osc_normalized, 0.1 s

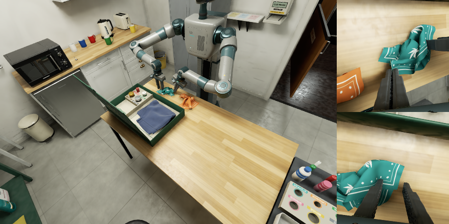R 466 -173 22, 0 0 -100, 0 -100 0, 44. L 420 -28 38, 0 -42 -91, 0 -91 42, 2. Base. Camera 1236 740 978, -45 -50 -74, -66 75 -11

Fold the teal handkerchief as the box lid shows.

[-0.002, 0.002, -0.012, 0.000, 0.000, 0.000, 0.32, 0.000, 0.000, 0.000, 0.000, 0.000, 0.000, 1.00, 0.000, 0.000, 0.000]
